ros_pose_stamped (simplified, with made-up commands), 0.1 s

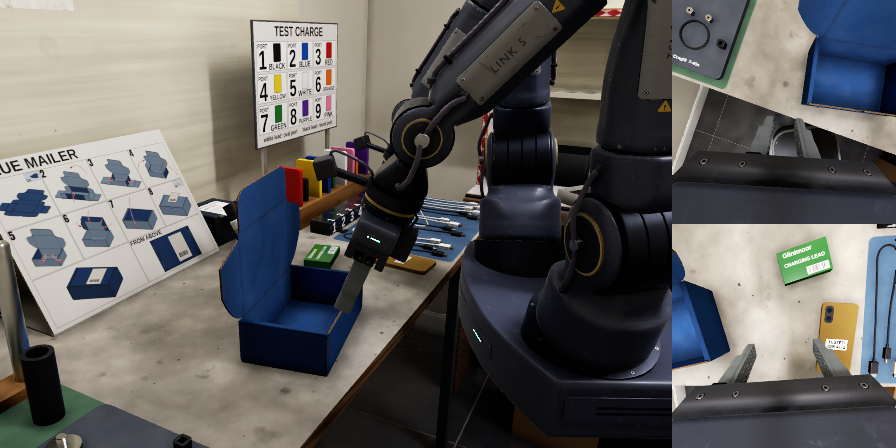R 303 -247 112, 25 -8 -97, -41 -91 -3, 76. L 368 146 160, 35 -8 -93, -21 -98 1, 28. Base. Camera 381 771 469, 1 -95 -33, -100 -1 1
right_pose: {position: {x: 0.3025, y: -0.2465, z: 0.1124}, orientation: {x: 0.969, y: -0.209, z: 0.130, w: 0.012}}
right_gripper: {position: 0.0764}
left_pose: {position: {x: 0.3682, y: 0.1458, z: 0.1595}, orientation: {x: 0.978, y: -0.104, z: 0.180, w: 0.024}}
left_gripper: {position: 0.0277}
base: {forward: 0.0000, left: 0.0000, turn_left: 0.000}

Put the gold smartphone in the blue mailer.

right_pose: {position: {x: 0.2746, y: -0.2958, z: 0.1137}, orientation: {x: 0.967, y: -0.247, z: 0.058, w: 0.007}}
right_gripper: {position: 0.0884}
left_pose: {position: {x: 0.3664, y: 0.1503, z: 0.1606}, orientation: {x: 0.979, y: -0.102, z: 0.173, w: 0.017}}
